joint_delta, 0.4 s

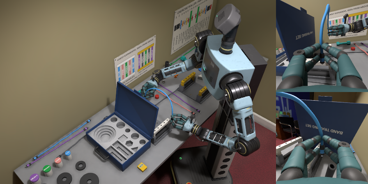R joints -16 25 2 84 128 -63 -32, 429 -202 188, 55 83 2, 82 -55 15, 1, tips 19 -9 132, 19 9 132, -19 12 130, -19 -12 130. L joints -14 37 -62 98 40 41 49, 290 7 159, 73 -68 5, -66 -73 -17, 1, tips 19 6 132, 19 -11 132, -19 -11 131, -19 12 130. Torso joints 831. Base. Camera 679 1099 1447, -11 -72 -68, -99 15 0

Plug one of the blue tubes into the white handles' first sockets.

R500500501499500499499499t500529482i500461470m500464475r500535476 L500500500500500499499499t500472481i500541470m500537474r500464475 B508505511
